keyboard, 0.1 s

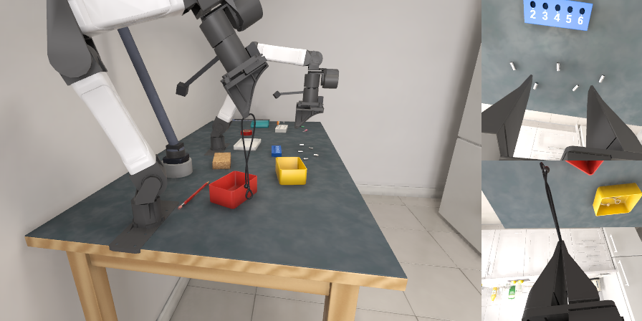R 5 85 581, 51 86 5, -11 1 99, 2. L 222 203 1044, -4 100 -1, 20 2 98, 75. Camera 1171, -1 32 95, 100 2 0

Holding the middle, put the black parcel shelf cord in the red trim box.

R> a3 r5 w2 k1 q4 l1 x2
